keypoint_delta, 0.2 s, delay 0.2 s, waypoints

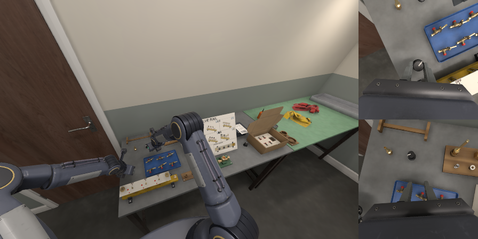R -175 704 545, -25 90 36, 82 1 57, 31. L -302 714 379, 7 93 36, 98 0 -18, 27. Base. Head -20 39. Camera 798, 0 63 78, 100 0 0

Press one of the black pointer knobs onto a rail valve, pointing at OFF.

R499500500 L544460456428501509483501479 B500500500 E500500
